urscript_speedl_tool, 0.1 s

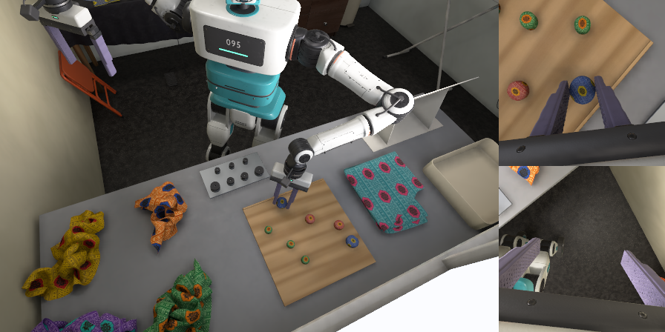R -442 530 661, 0 100 0, -94 0 34, 128. L 160 896 394, -9 97 -23, -94 0 35, 40. Base. Camera 954, 4 85 52, 100 -5 0

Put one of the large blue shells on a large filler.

speedl(in_tool([0.000, 0.000, 0.000, 0.00, 0.00, 0.00]), a=5) # right
rq_move(0) # right
speedl(in_tool([-0.107, 0.100, -0.033, 0.07, 0.00, -0.32]), a=5) # left
rq_move(177) # left
set_base([0.000, 0.000, 0.00])
